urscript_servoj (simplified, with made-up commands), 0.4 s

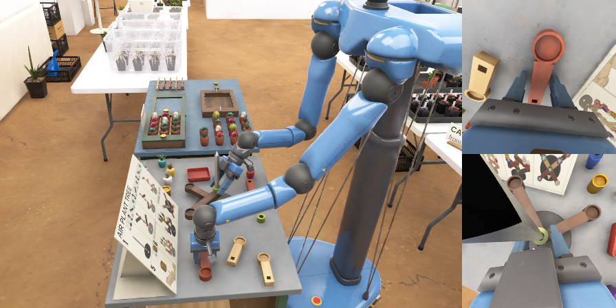R joints -26 1 103 -1 -66 1, 533 0 107, 57 26 -78, 42 -91 0, 45. L joints 10 33 50 10 -85 -104, 610 267 18, 0 -18 -98, 100 -6 1, 48. Torso joints 694. Base. Camera 687 1136 989, -15 -83 -53, -99 16 2
right: servoj([-0.4473, 0.0236, 1.8024, -0.0096, -1.1498, 0.0131])
right: rq_move(132)
left: servoj([0.1693, 0.5764, 0.8676, 0.1757, -1.4803, -1.8150])
left: rq_move(124)
set_torso([0.694])
set_base([0.000, 0.000, 0.0000])

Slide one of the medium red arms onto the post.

right: servoj([-0.4472, 0.0230, 1.8037, -0.0097, -1.1505, 0.0131])
left: rq_move(209)
set_base([0.000, 0.000, -0.0004])
